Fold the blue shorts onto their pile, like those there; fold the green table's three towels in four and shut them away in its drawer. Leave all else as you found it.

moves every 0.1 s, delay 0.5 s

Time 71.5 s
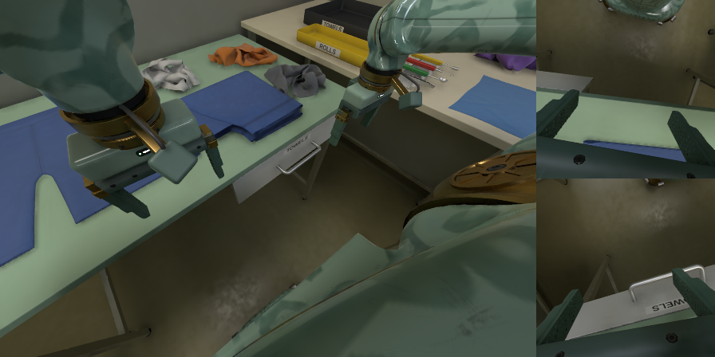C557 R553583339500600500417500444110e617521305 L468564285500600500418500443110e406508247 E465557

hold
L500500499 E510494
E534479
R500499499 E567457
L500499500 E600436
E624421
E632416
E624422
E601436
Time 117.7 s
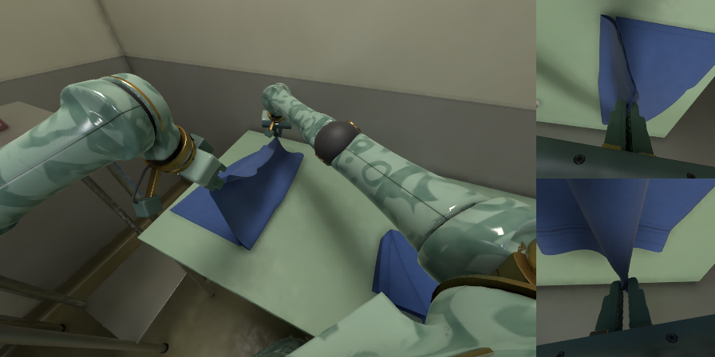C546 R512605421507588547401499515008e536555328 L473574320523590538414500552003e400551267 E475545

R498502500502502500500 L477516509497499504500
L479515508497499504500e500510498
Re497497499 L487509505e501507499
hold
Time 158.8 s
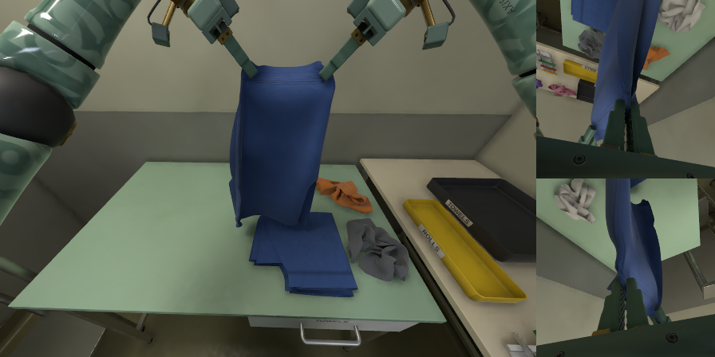C541 R529520353442579522464500407004e591523297 L494520356561579509485500599004e425521305 E500540

B495483498
B497489499
B499495499
hold
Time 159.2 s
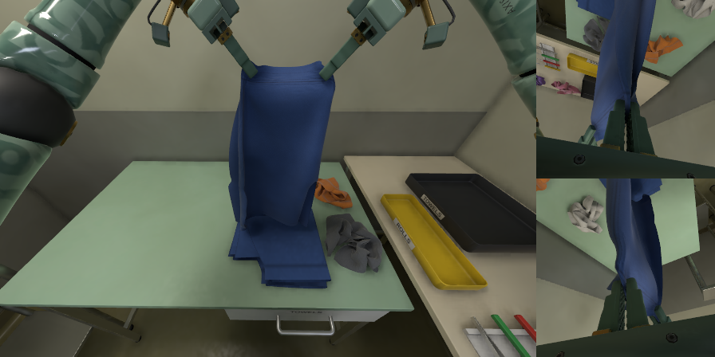C541 R529520353442579522464500407004e592523297 L494520356561579509485500599004e426521304 E500540

hold
hold
hold
R501499499500500500500 L501499499500500500500
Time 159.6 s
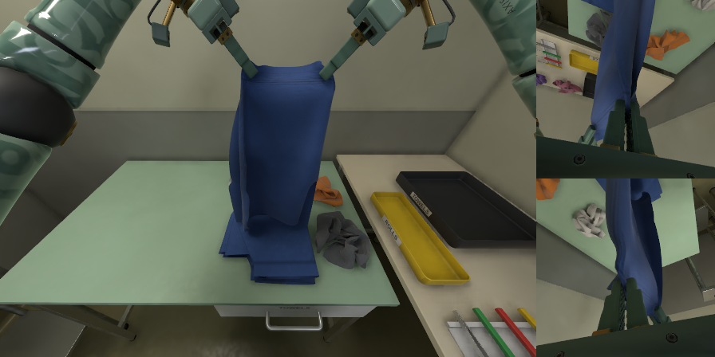C541 R529520353442579522464500407004e594523296 L494520356561579509485500599004e427521304 E500540

hold
R500499499 E500507
E500517
E500523
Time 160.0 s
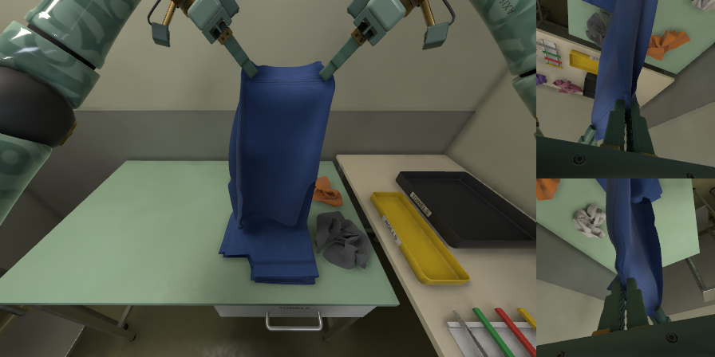C541 R529520353443579522464500407004e594523296 L494520356561579509485500599004e428521304 E500540

hold
hold
hold
hold
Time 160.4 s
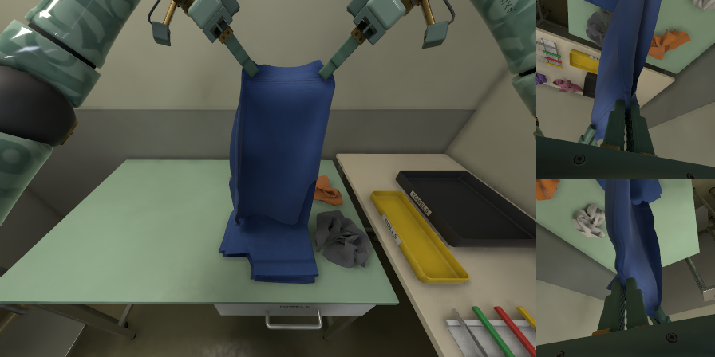C542 R529520353442579522464499407004e594523296 L495520357561578509485500599004e428521304 E500541

hold
hold
hold
hold
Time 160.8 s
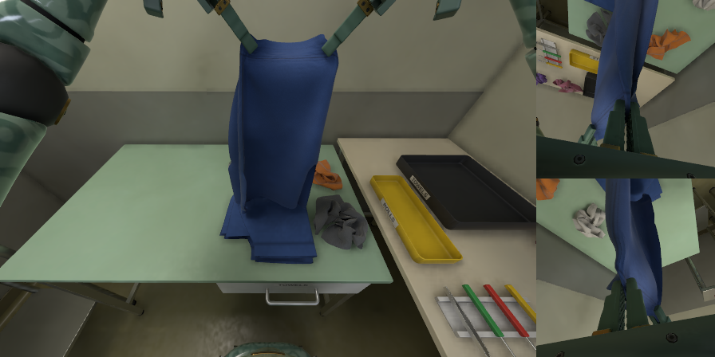C546 R529519353442579522464499407004e594521297 L495519357561578509485500599004e428519305 E500545

hold
hold
R501499497 L499499497
R501499491 L499499490500499501500
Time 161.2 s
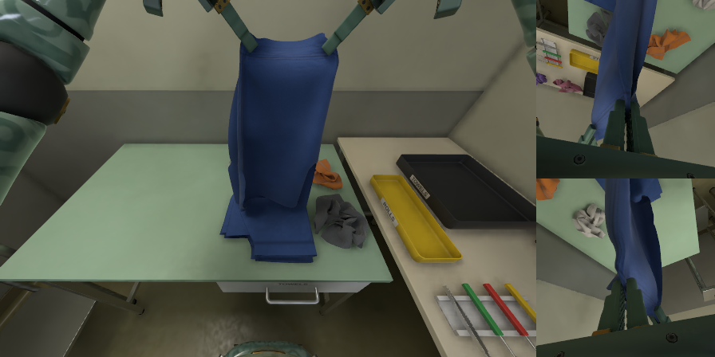C546 R529519353442579522464499407004e594521297 L495519357561578509485500599004e428519305 E500545

R502499483 L500499482500498501500
R502498479500499499500 L500499477500498501500
R503498478 L500499476500498501500
R502499478 L500500477499498501500
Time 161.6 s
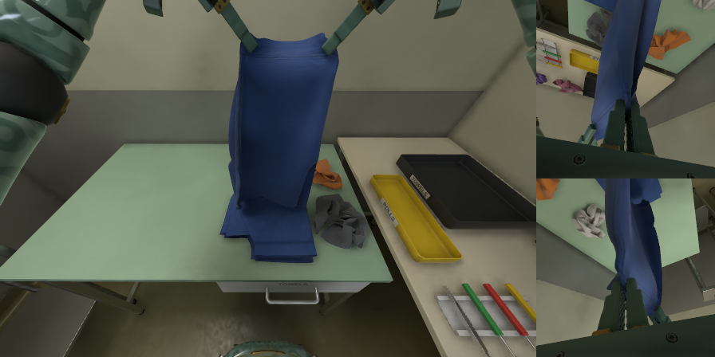C546 R529519353442579522464500407004e594521297 L495519357561578509485500599004e427519305 E500545

R502500479499499499500 L500500477499498501500
R503499479 L500499477
R503498479500499499500 L500498477500498501500
R502498479500499499500 L501499477500498501500
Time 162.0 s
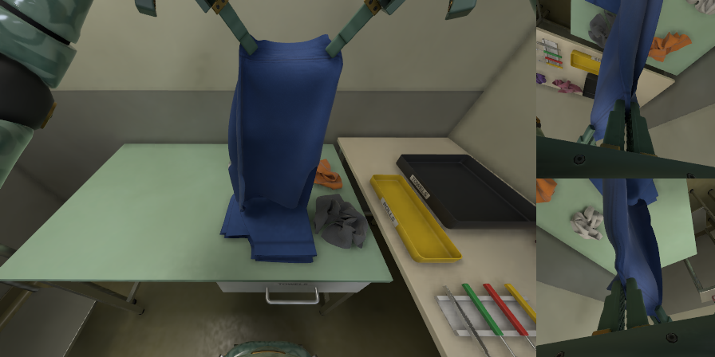C546 R529518347443579522464500407004e598522295 L495518350560579511482499598004e423521304 E500545

R502499478 L500499477500498501500
R503500479 L500499477499498501500
R503499479500499499500 L500499477499498501500
R503499478 L500499477499498501500
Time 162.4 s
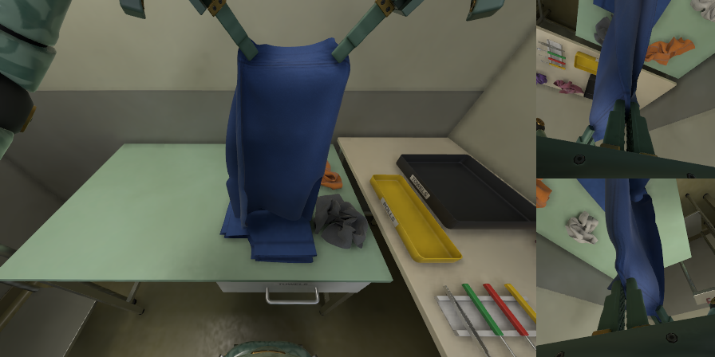C546 R530519339443579521465500406004e603522292 L495519341560579513479500598004e417521303 E500545

R502499478499499499500 L500499477500498501500
R502499479 L500499477500498502500
R503499479500499498500 L500499477500497502500
R503499479 L500499477
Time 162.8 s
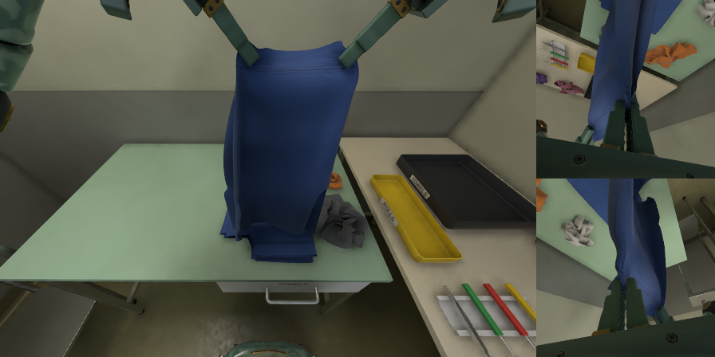C546 R530519329443580521466500406004e608522288 L496519331558580515476500597004e411520300 E500545

R503499480 L500499478499498501500
R502498487 L499499487
L499499495
R501499499
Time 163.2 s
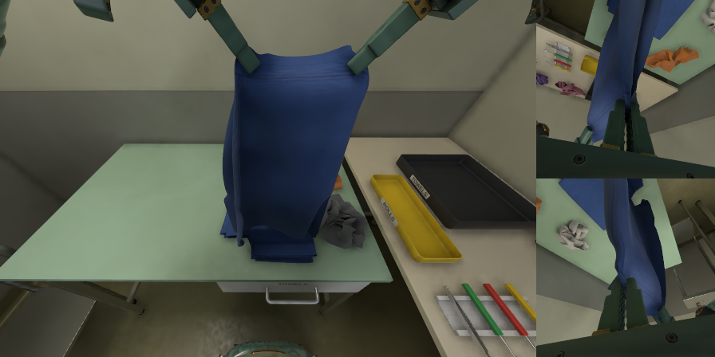C546 R531519321444580520467500406004e611521285 L496519321557581517472499596004e408518298 E500545

hold
hold
hold
hold
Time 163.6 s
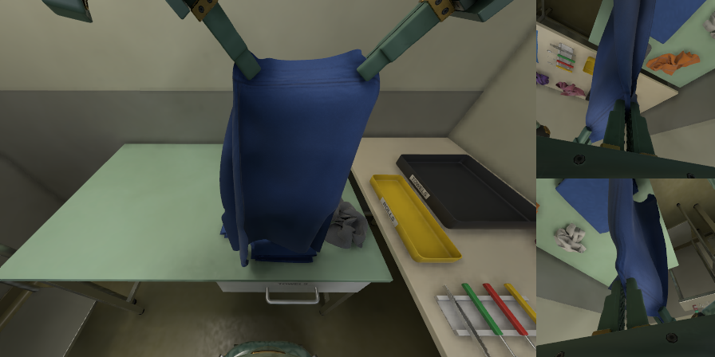C546 R531518315444581520467500405004e613520283 L496519316556581517470500596004e407516297 E500545

L498499499
hold
hold
hold
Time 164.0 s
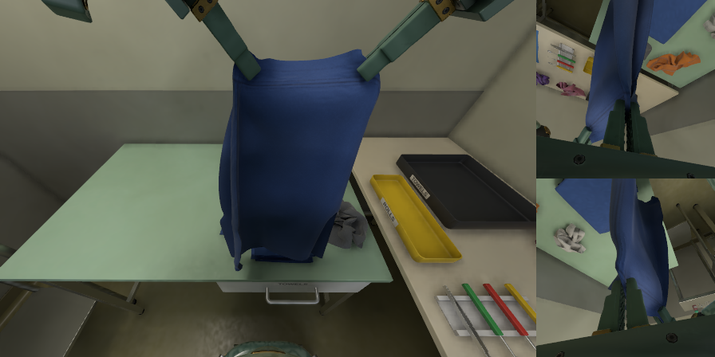C546 R531518315444581520467500405004e613520283 L496519316556581517471500596004e407516297 E500545

hold
hold
hold
R498504502 L495503502500499501500
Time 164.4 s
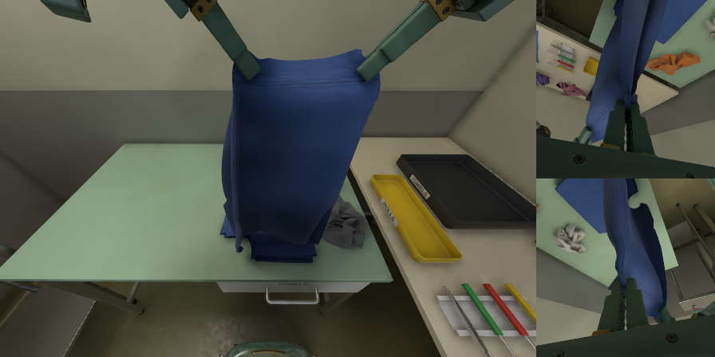C546 R531518315444581519467500405004e613520283 L496519316556581517471500596004e407516297 E500545

R495509505 L492507504
R493511507500501499500 L490510507500499501500
R493511508 L490509508
R494511508500501499500 L491509508500498501500
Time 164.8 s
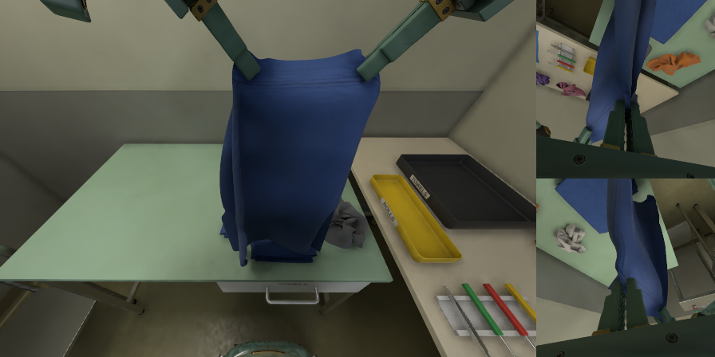C546 R531518315444581519467500405004e613520283 L496519316556581517471500596004e407516297 E500545

R496511509 L493510509
R498512510500501499500 L494511510
R499512510 L496510511501499501500
R500512512500501500500 L497510512
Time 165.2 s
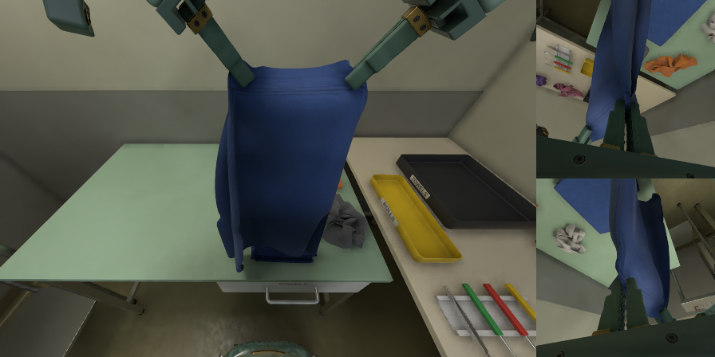C546 R528522318445581520467500406004e612522285 L494522318556581518469500595004e405518297 E500545

R501511513 L498510513
R502511514 L498511514
R502511516 L498511516e504512505
R501511518 L498511518
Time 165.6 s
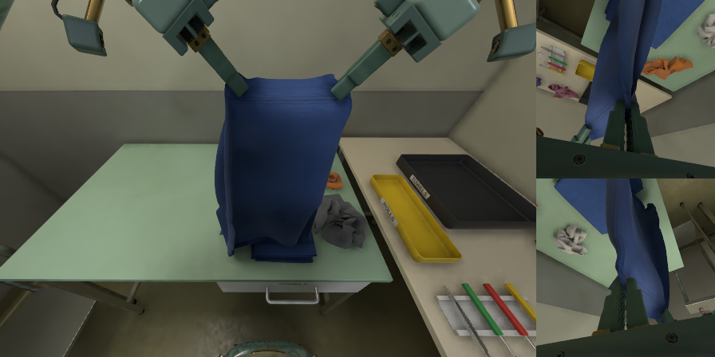C546 R526528323445581520466500406004e610525288 L491527323556581519468500595004e403523297 E500545

R501511519 L499511519
R502511519 L499511519
R502512518 L498512518
R501512518 L498513518
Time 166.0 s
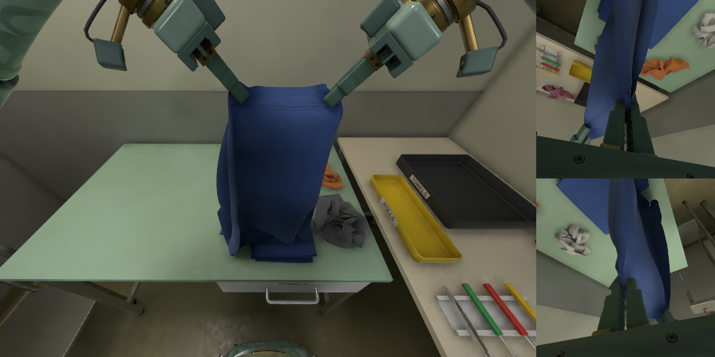C546 R526532328444581520465500406004e610528289 L491531328555581519467500595004e403526298 E500545

R501513519 L498514519
R502514519 L499514519
R502515518 L499515518
R502516518 L499516518
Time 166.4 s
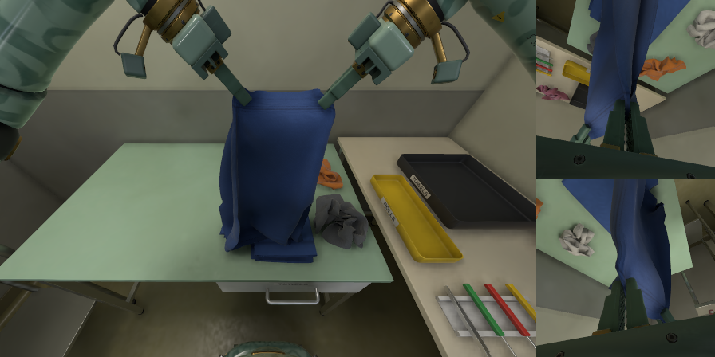C546 R526537337444581520465500406004e607533292 L491536337555581519467500595004e406531301 E500545

R502516518 L499516518
R503517518500500499500 L500517518
R503518518 L500518519
R504519518 L500519519
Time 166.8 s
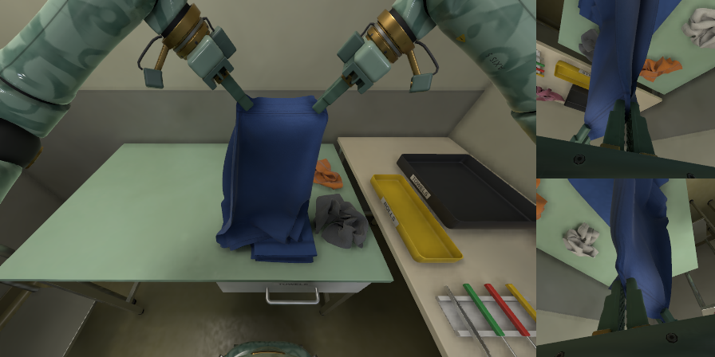C546 R526543344445581520465500406004e605536293 L492541344555581519467500595004e408535302 E500545

R504519519 L500519518
R504520519 L501520518
R504519519 L501520519
R504520519 L501521519
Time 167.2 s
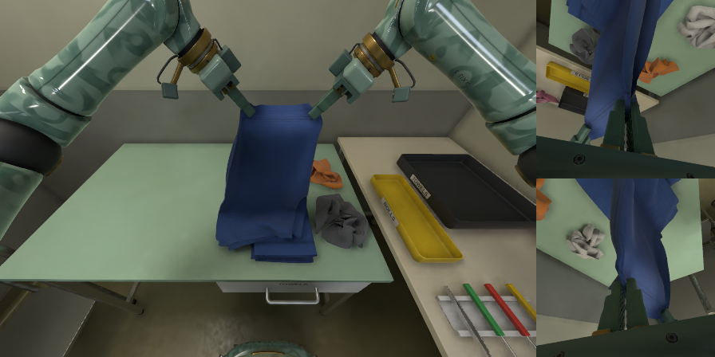C546 R527550352445581520465499406004e602540296 L492549352555581519467500595004e410540303 E500545

R504521519 L501521519
R504523519 L501522519
R505523519 L501523520
R505524520 L501524520
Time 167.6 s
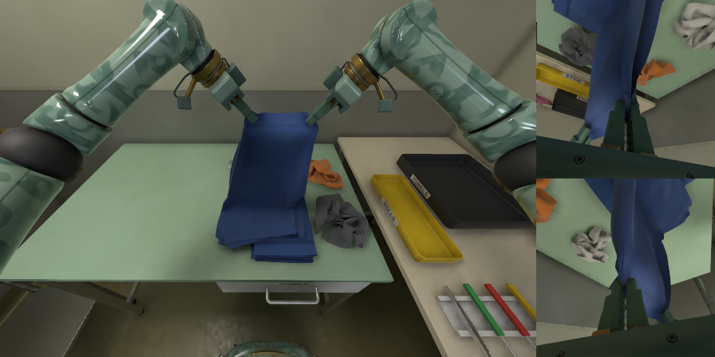C546 R528560361445581520465499406004e598546298 L493558361555581519467500594004e415546305 E500545

R505522518 L501522518
R503514511 L500515511
R502504504 L499505504
hold
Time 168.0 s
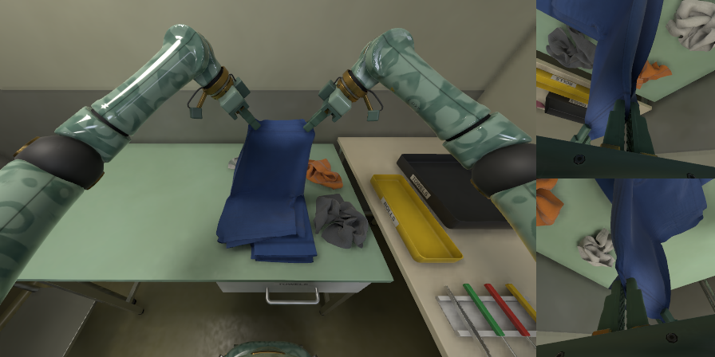C546 R529569369445581520465499406004e594550300 L494568369555581519467500595004e421550306 E500545

R502499499
hold
hold
hold
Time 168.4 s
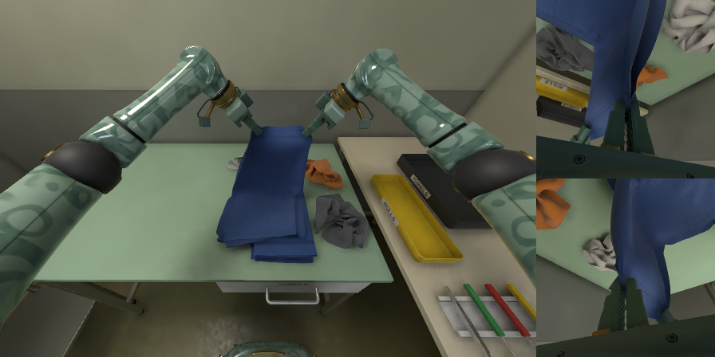C546 R530575374445581520465499406004e591553301 L495574374555581519467500594004e425552307 E500545

hold
hold
hold
hold
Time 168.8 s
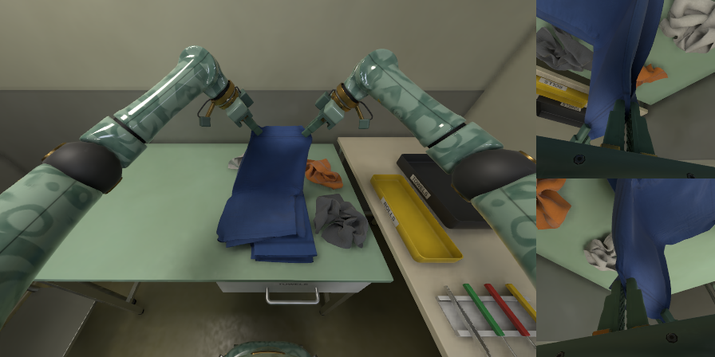C546 R530576374445581520465500406004e591553301 L495574374555581520467500594004e425552307 E500545

hold
hold
hold
hold
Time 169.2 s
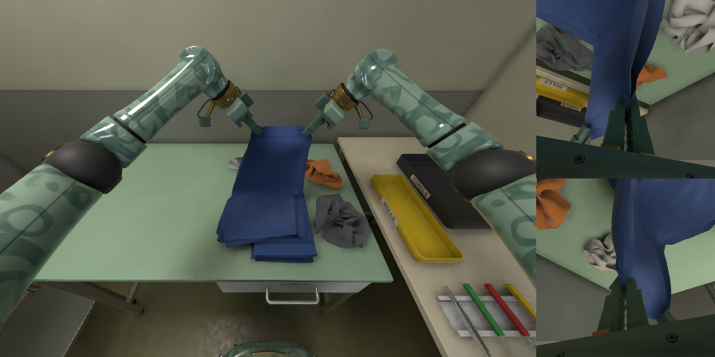C546 R530575374445581520465500406004e591553301 L495574374555581520467500594004e425552307 E500545

R502496504500502499500 L499496506500498500500
R503492509500503500500 L499492512500497500500
R503490512501504500500 L500490515500496500500
R503491512501504500500 L500490515501496500500
R503491512501504500500 L500490514501495500500
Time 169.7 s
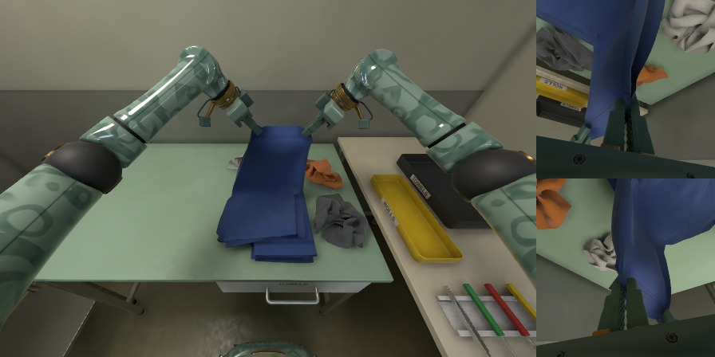C546 R530575374445581520465500406004e591553301 L495574374555581520467500594004e425552307 E500545

R503490512501504500500 L499490514501495500500
R503490512501505500500 L500490515501496500500
R503491512501505500500 L500490515501496499500
R503490512501504500500 L500489515501496499500
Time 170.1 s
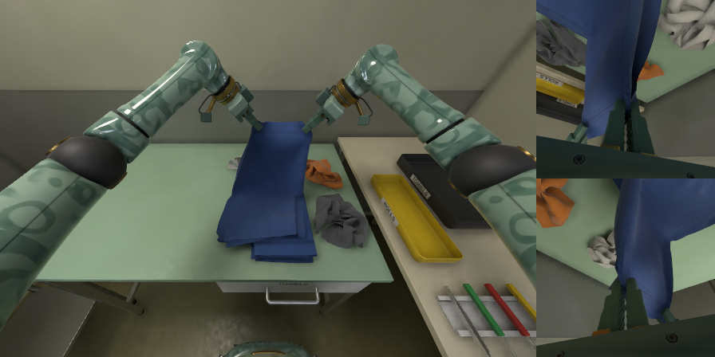C546 R530573377445580522462500408004e589551302 L496572378556580521464500593004e429550308 E500545

R502490512501504500500 L499490515501496500500
R502494507 L499493509
R502497502
L499498500500499500500
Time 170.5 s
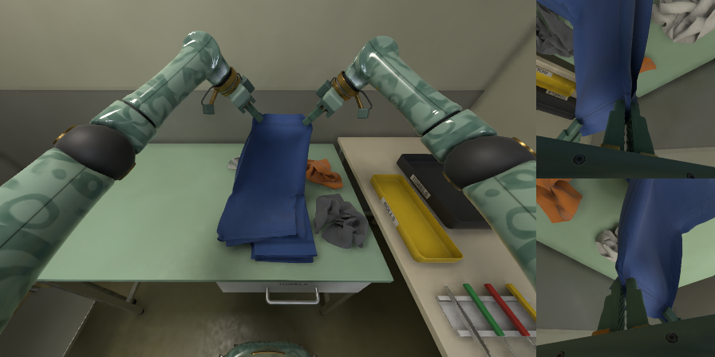C546 R531570383446580526457500410004e585548304 L496568385555580525459500591004e434545309 E500545

L498499500500499500500
hold
hold
hold
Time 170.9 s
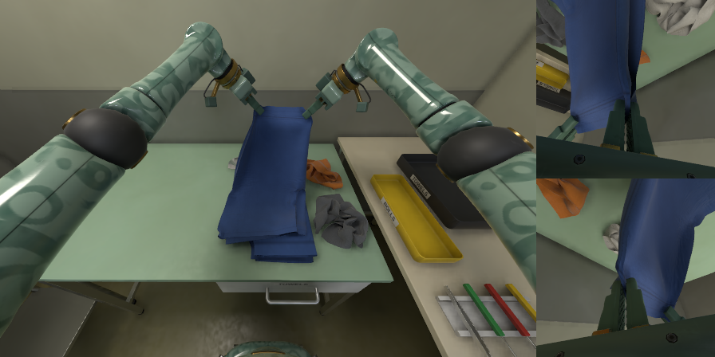C546 R531567387446579529452500412004e581545305 L497565390555579528455500589004e442539309 E500545

R501500499 L499500498
R502507494499498499500 L499509493500502502500
R502515489498495498500 L500519486499504503500
R503519486498494497500 L500523482499506503500
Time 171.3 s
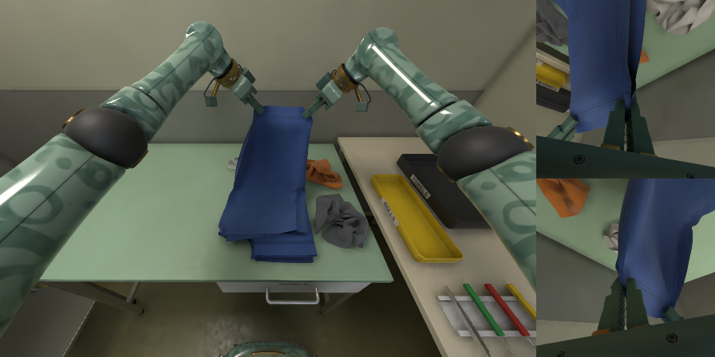C546 R531567387446579530452501412004e581545305 L497565390555579528454500589004e442540309 E500545

R503518485499494497500 L500521480498506503500
R502515483499494497500 L500519479498506503500
R502513481499494496500 L499516478499506504500
R502510480500495496500 L499512478500506504500
R502510478501495496500 L498510477501505504500
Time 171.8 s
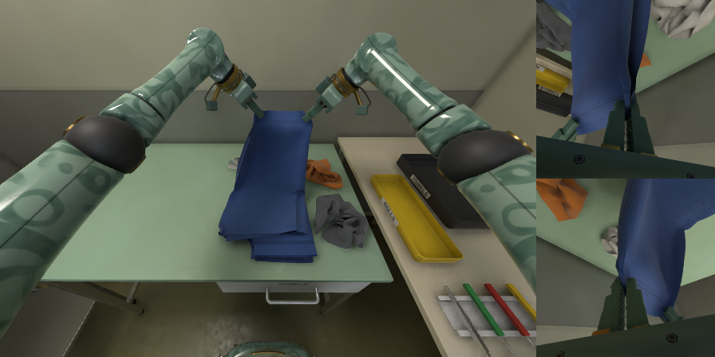C546 R532571384446580526456500410004e583548304 L497570387554580525458500591004e436546309 E500545

R502508476502496496500 L499509475502504504500
R502507474503496496500 L499508475503504504500
R502506474503496496500 L498507474503504504500
R502507474503496497500 L498508474503504504500
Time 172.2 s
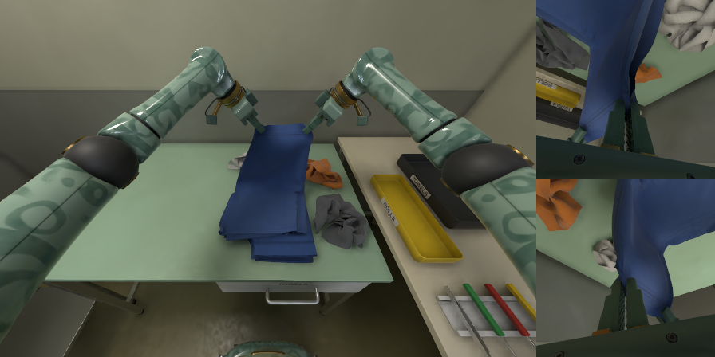C546 R532577379447582521463500407004e587552303 L497577379553582520465499594004e432551308 E500545

R502509474503497497500 L498510475503503503500
R502511474504498498500 L498512475503502502500
R502513474504498498500 L498513475504502502500
R502514474504498498500 L498515474505502502500
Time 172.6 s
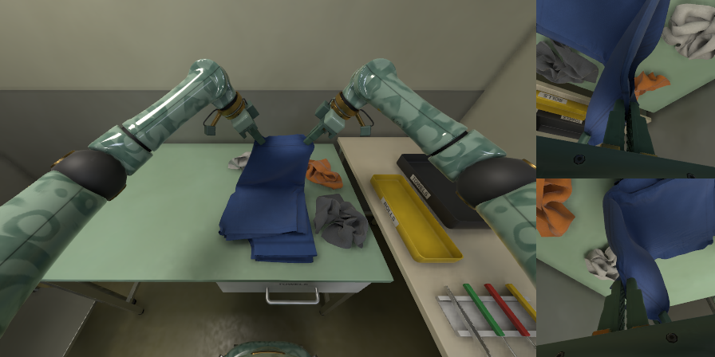C546 R532581368451584521469506405004e596557297 L497581368550584520471494596004e422558305 E500545

R502515474504499498500 L498517474505501502500
R502517474504499498500 L498518474504501503500
R502518475504498498500 L498518474504501503500
R502518476505498498500 L498518475504502502500
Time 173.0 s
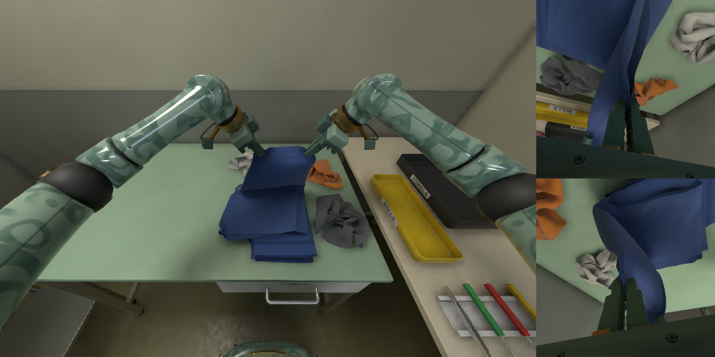C546 R531585359452585524473511404004e602560293 L497585359549584522475489596004e417561303 E500545

R502518476505499498500 L498519477504502502500
R502517478504499498500 L498518478505501502500
R502518479504499498500 L498519479504500502500
R502519480504500499500 L498520480503500502500
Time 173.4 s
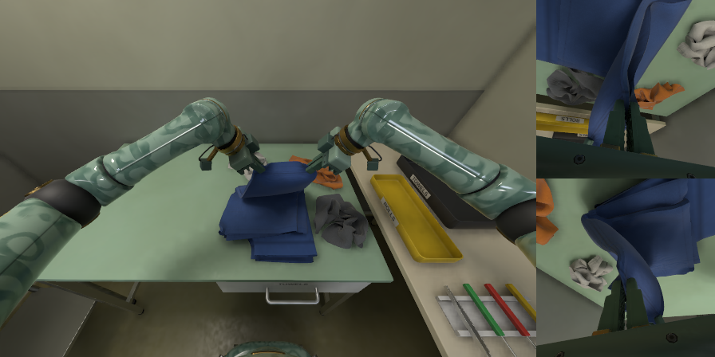C546 R531592348453584528475518405004e609565287 L497592349548584527477482596004e411567299 E500545

R502520480503500499500 L498520481503500502500
R502520481503500498500 L498520481504500502500
R502521482503501498500 L498521482504500501500
R502521483503501499500 L498522483503500501500
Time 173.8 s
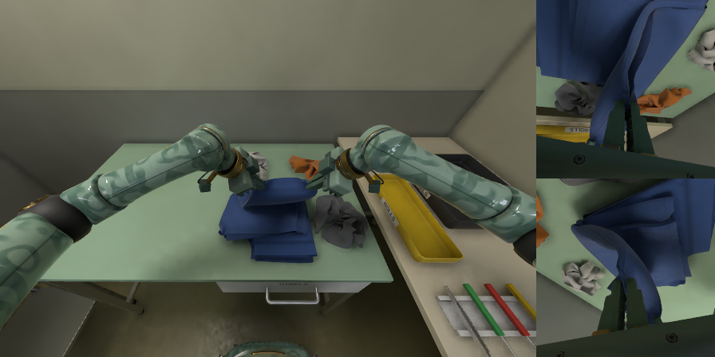C546 R531600338454582533477525406004e615571278 L497600338547582533479475594004e405574293 E500545

R502521483504500499500 L499522483503500501500
R502520484504500499500 L499521484503499502500
R502519485503501499500 L498519485504499502500
R502518486503501499500 L498519486504500501500
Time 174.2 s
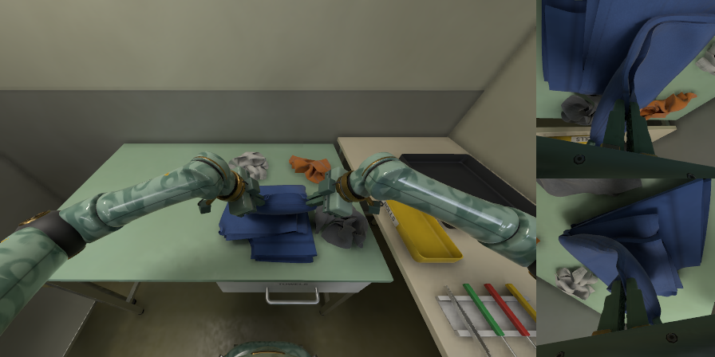C546 R531608331455581536478529407004e617574273 L497608332546581536479471593004e404579290 E500545

R502517487503500499500 L498518487503500501500
R502516488 L498517488
R502516489502500499500 L499516488502500501500
R502515489502501499500 L498516489
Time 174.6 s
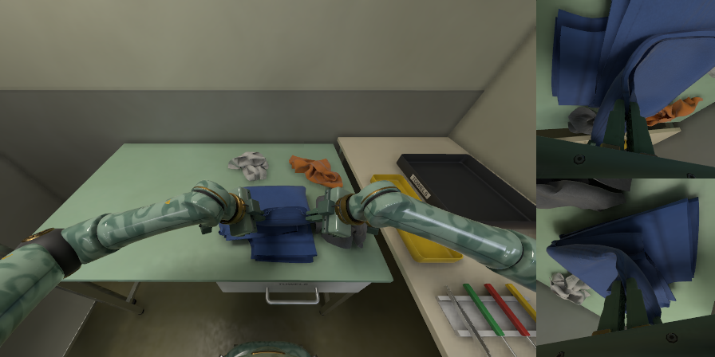C546 R531617324455580540478534409004e619578267 L497616325546580539479466592004e402585285 E500545

R502514489502501499500 L498515489502499501500
R501515490502500499500 L498514490502499501500
R502514491502500499500 L498514491502500501500
R502512492 L498513492502500501500
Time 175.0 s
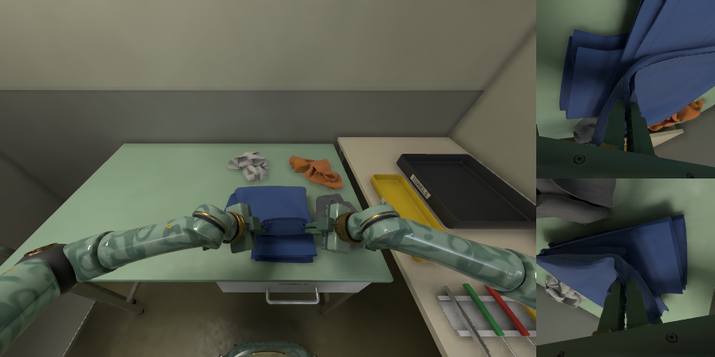C546 R531625318455578543478537410004e620583260 L497625319545578543479463590004e401591278 E500545

R502508495501501499500 L498509495
hold
hold
hold
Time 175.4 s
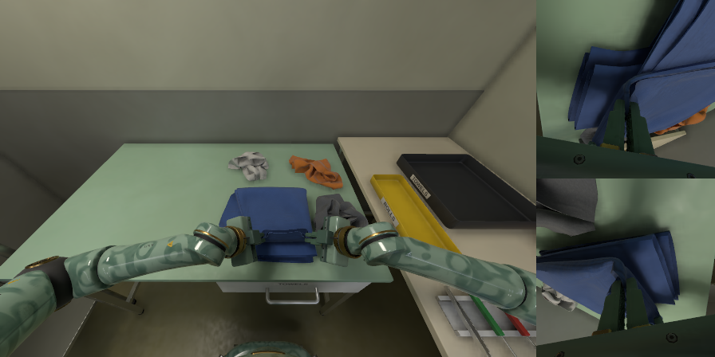C546 R531630315456577545478540411004e620585257 L497630315545577545479460589004e401594275 E500545

R502501499500500499510 L498502500500499501510
R502502499500500499517 L498503500500499501516
R501501498 L499503499
R500500498500500500510 L500501499500500500511
